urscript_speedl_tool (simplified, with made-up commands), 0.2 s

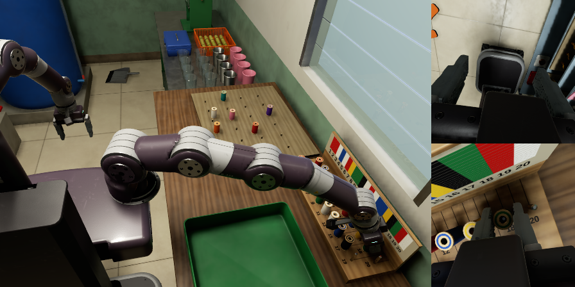R 496 793 441, 49 87 1, 2 1 -100, 29. L -512 807 887, 0 100 0, 98 0 21, 94. Base. Camera 862, 3 68 73, 100 -5 0

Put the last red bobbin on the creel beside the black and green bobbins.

right: speedl(in_tool([0.029, -0.002, -0.050, -0.01, 0.00, -0.01]), a=5)
right: rq_move(148)
left: speedl(in_tool([0.000, 0.000, 0.000, 0.00, 0.00, 0.00]), a=5)
left: rq_move(0)
set_base([0.000, 0.000, 0.00])
